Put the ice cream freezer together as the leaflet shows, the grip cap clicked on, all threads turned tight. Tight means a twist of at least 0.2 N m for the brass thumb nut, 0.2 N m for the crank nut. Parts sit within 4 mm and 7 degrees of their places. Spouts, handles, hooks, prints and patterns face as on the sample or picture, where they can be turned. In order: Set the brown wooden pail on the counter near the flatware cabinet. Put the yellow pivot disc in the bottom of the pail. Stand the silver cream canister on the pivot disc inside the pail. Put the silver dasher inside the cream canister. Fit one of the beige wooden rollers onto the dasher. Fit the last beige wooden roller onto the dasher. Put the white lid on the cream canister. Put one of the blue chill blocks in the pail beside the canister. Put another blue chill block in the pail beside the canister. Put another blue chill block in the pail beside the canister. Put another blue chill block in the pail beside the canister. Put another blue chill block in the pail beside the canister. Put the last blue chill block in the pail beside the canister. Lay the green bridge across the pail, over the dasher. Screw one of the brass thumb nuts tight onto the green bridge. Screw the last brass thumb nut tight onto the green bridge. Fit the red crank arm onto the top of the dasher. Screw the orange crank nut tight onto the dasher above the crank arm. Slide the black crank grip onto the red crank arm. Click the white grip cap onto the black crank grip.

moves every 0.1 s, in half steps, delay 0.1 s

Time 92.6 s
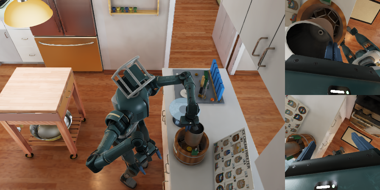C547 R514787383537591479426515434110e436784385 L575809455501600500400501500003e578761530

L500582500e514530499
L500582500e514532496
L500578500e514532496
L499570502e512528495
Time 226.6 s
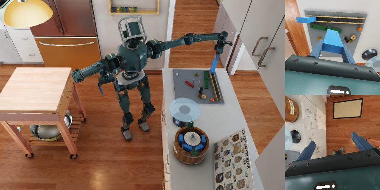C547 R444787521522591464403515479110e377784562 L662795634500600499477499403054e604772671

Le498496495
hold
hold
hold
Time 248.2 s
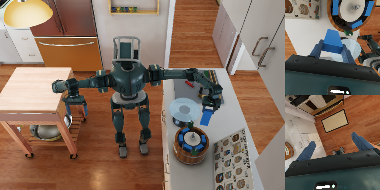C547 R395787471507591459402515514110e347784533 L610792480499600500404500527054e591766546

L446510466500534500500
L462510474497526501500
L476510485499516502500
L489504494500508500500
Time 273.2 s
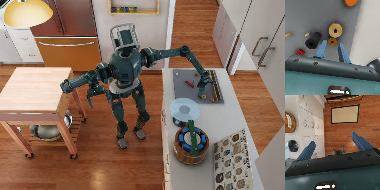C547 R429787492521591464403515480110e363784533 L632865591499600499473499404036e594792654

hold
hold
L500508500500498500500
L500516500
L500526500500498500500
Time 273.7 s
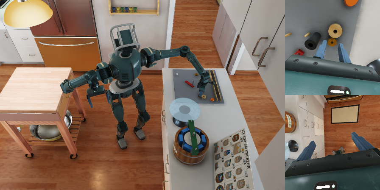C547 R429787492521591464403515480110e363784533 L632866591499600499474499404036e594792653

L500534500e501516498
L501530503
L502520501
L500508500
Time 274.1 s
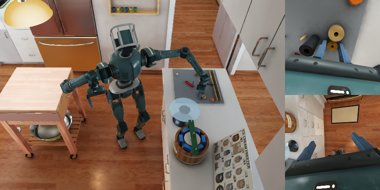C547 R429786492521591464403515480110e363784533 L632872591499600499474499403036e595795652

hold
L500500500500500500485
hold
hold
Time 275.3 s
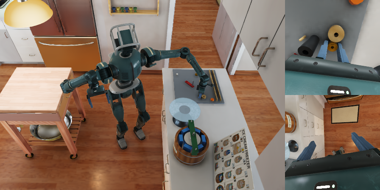C547 R429787492521591464403515480110e363784533 L632872591499600499475499403028e595795652

L500412479500454500500
L501404473500438500500
L502408467500430500500e499466472
L505416466502426501500
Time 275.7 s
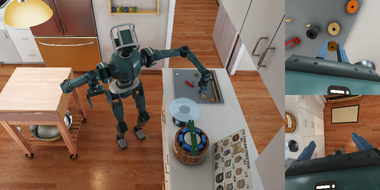C547 R429786492521591464403515480110e363784533 L632855587500600499506499400028e594791652

L505420466502426501500
L502426467501424498500
L502430467501424498500
L502432467500426500500
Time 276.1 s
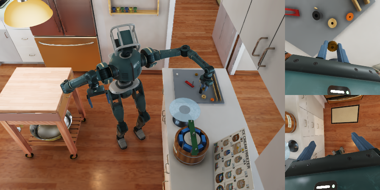C547 R429786492521591464403515480110e363784533 L633837580500600500557500418028e594784644

L502434467500426500500e492466459
L502434467501426498500e489464458
L502434467501424498500e486466451
L502438467500426500500
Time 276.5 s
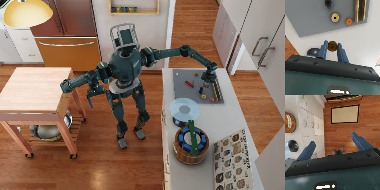C547 R429786492521591464403515480110e363783533 L633823573500600500592500460028e592777635

L504438468498430499500
L502452476499444497500
L500470484501460498500
L500488491500480500500
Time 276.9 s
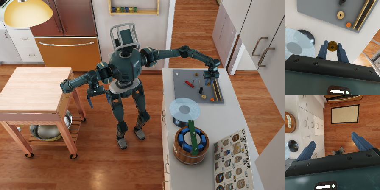C547 R429787492521591464403515480110e363783533 L634810567500600500600500509028e589772625

L501498498500494500500
L502500501
hold
B501500499
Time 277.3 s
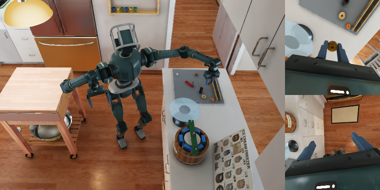C547 R429787492521591464403515480110e363783533 L634809566500600500598500518028e588771623

B506499492
B516498480
B527496465
L499502493 B537493452
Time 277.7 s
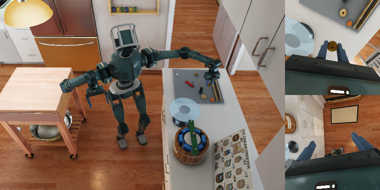C547 R427786491520591463403515482110e361783533 L633808559500600499599500516028e589772617

B546491441
B552490433
B556489427
B556489426
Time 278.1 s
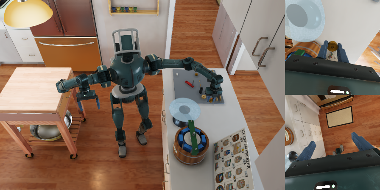C547 R411786480514591460401515499110e353783534 L626809513500600500600500499028e591771577

B556489427
B552489432
B547490438
B541492447
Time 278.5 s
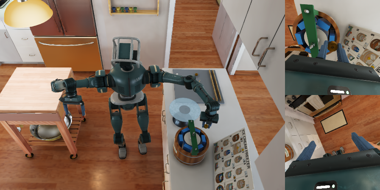C547 R388787471505591458403515520110e343783536 L604809456500600500597500477028e585771527

B531495460
B520497473
B509499488
hold
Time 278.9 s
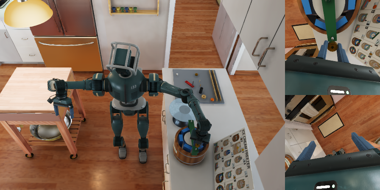C547 R373787468500591458407515532110e337783538 L586809425501600500594500465028e576771498

hold
hold
hold
hold
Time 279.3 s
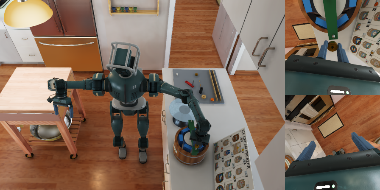C547 R373786469499591458407515533110e337783538 L586809425500600500594500465028e576771498

hold
hold
L503494504
L503494506
L506514510499498502500
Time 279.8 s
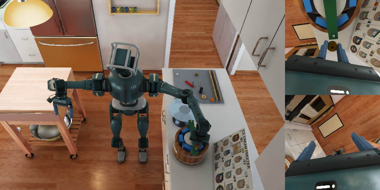C547 R373787468499591458407515533110e337783538 L586808425500600500593500464028e576771498

L508536511
L507538508
L501526503
hold
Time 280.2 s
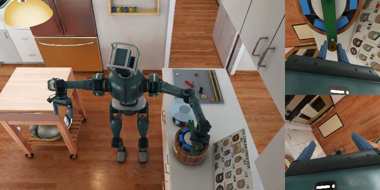C547 R373786468499591458407515533110e337783538 L587814427500600500594500465028e580774501

L500502500
hold
hold
hold
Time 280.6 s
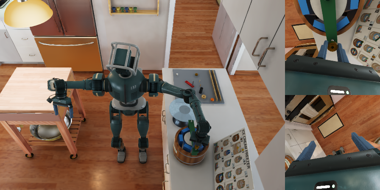C547 R373787468499591458407515533110e337783538 L587815427500600499594500465028e581774501

hold
L500500500
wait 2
L499506502
L499512502
L502516501
L502516501
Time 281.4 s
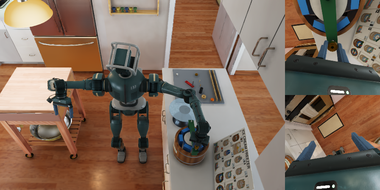C547 R373787468499591458407515533110e337783538 L587816427500600500594500465028e581775501

L500516500
L500514500
L500514500
L500512500
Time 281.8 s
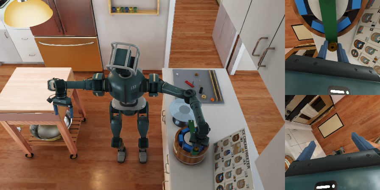C547 R373787468499591458407515533110e337783538 L587820427500600500594500465028e582776502

L500508500500502500504
hold
hold
hold
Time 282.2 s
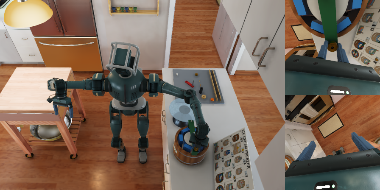C547 R373787468499591458407515533110e337783538 L587821428500600499594500465027e583777502

hold
L500506500500514500500
L500506500500534500500
L500506500502564501500e498498499
L501506498503586499500
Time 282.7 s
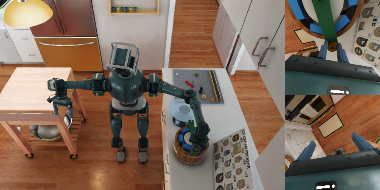C547 R373787468499591458407515533110e337783538 L587821427500600499586500449027e583777502

L501506498501600498500
L501506498502604501500
L500506500502606501500
L498506499502606501500e498502499
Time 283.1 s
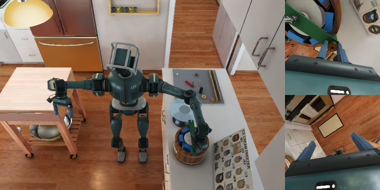C547 R373787468499591458407515533110e337783538 L587821427500600500531500405027e582778502

L498506499502608501500
L498506499502608501500
L498506499502606501500
L498506499502606501500e498500499
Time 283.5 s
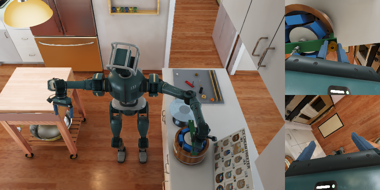C547 R373787468499591458407515533110e337784538 L587821427500600499454499411027e582778501

L498506499503606499500
L498506499501606498500
L497506501502606501500
L497506501503604499500
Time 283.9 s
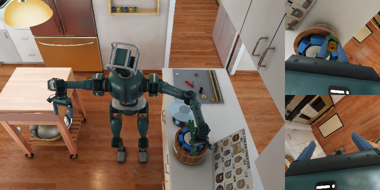C547 R373786468499591458407515533110e337783538 L587821427500600499405499468027e582779501

L497506501501606498500e500500500
L499506502502606501500
L499506502503606499500
L499506502501606498500
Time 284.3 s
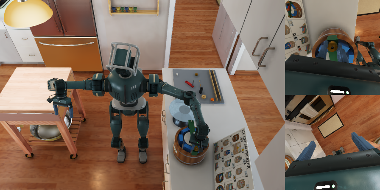C547 R372787468499591458407515533110e337784538 L587821427500600499410500543027e582779501

L499506502502608501500e502500501
L499506502502606501500
L499506502500606500500
L499506502503606499500
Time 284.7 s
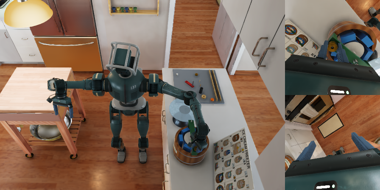C547 R373786469499591458407515533110e337783538 L587821427500600499467500594027e583780501

L501506503503606499500e500500500
L502506501500606500500
L502506501502606501500
L502506501502604501500
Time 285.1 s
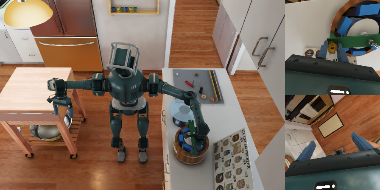C547 R372787469499591458407515533110e337783538 L587821427500600499542501591027e583780501

L502506501500604500500e502500501
L502506501501598498500
L500506500503576499500
L500504500502550501500
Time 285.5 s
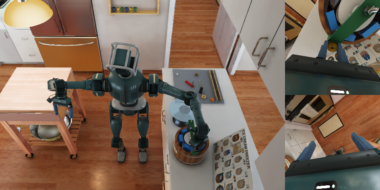C547 R373787468499591458407515533110e337784538 L587821427500600499592501540027e583781502

L500504500500524500500
hold
L500504500500502500500
hold
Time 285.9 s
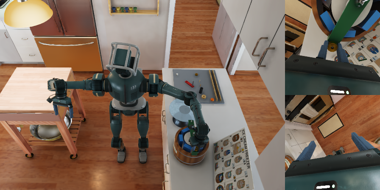C547 R373786468499591458407515533110e337784538 L587821428500600499597501525027e583781502

L500506500500500500512
hold
L500504500
hold
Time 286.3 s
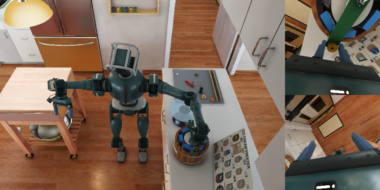C547 R373787468499591458407515533110e337784538 L587822427500600499597501525039e584781502

L500498500500498500500
L500500500500484500500
L500500500500466500500
L500500500500438500500
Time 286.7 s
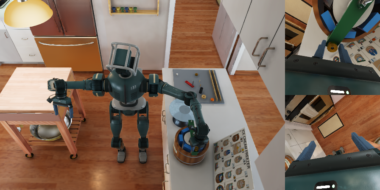C547 R373786468499591458407515533110e337784538 L587822427500600499595501533039e584781502

L500500500500412500500e498492499
L500500500500398500500
L500500500500396500500
L500500500500394500500
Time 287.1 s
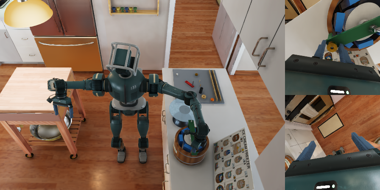C547 R373786468499591458407515533110e337784538 L587822428500600500556501583039e583781502

L501500498500394500500e498494499
L501500498500392500500
L500500500500392500500
L500500500500392500500
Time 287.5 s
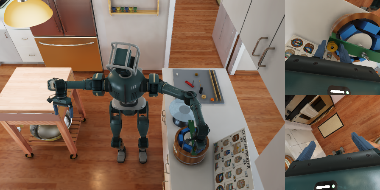C547 R373787468499591458407515533110e337783538 L587822427500600500481500598039e583780501

L500500500500394500500e499494502
L500500500500394500500
L500498500500392500500
L500500500500392500500
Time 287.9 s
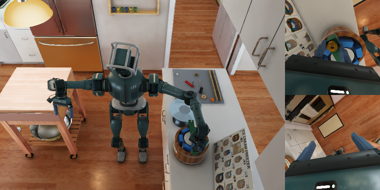C547 R373787468499591458407515533110e337783538 L587822427499600500417500556039e583780502

L500500500501392498500e497494501
L500500500501394498500
L500498500498394499500
L500500500498396499500
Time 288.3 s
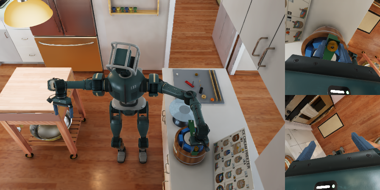C547 R373787468499591458407515533110e337783538 L587822427500600500402500480039e583779501

L500502500500394500500e497494501
L500502500500394500500
L500498500500392500500
L500498500498394499500
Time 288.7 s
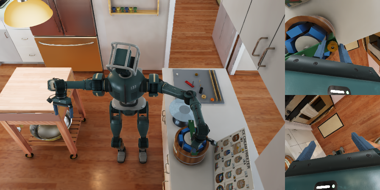C547 R373787468499591458407515533110e337784538 L587822427500600500444500417039e583778501

L500500500498392499500e499494502
L500500500500394500500
L498500499500396500500
L499500497498394499500e500494500
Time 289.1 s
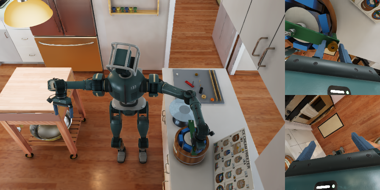C547 R373787468499591458407515533110e337784538 L587822427500600500520500402039e582778501

L501500498498394499500
L500498500498396499500
L499500502500404500500
L500500500500424500500e499494502
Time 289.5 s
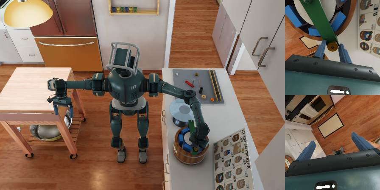C547 R373787468499591458407515533110e337783538 L587822427500600500583500444039e582777501

L502500501500450500500
L500500500500474500500
hold
hold
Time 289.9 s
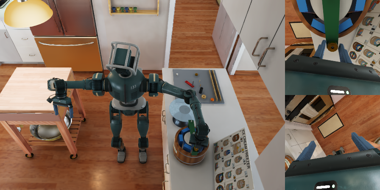C547 R373787468499591458407515533110e337783538 L587822427500600500596500473039e582777501

L500500500500502500482
hold
hold
hold
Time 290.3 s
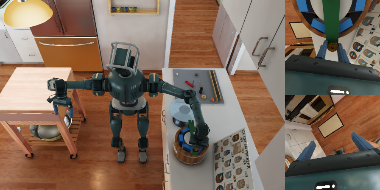C547 R373787468499591458407515533110e337783538 L587822427500600500596500473029e582777501

L500500500500502500500
L500500500500516500500
L500500500500534500492
L500500500500564500500
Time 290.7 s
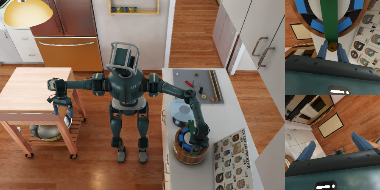C547 R373787468499591458407515533110e337783538 L587822427500600500594500465029e582777501

L500500500500588500500
L500500500500600500500e499500502
L500500500502604501500
L500500500502606501500
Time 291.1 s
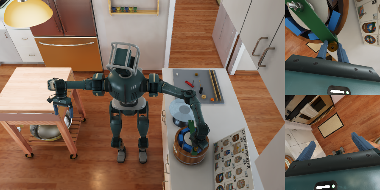C547 R373787468499591458407515533110e337783538 L587822427500600500553500415029e582777502

L500500500501608503500
L500500500502608501500e500500500
L500500500502606501500
L500500500502606501500
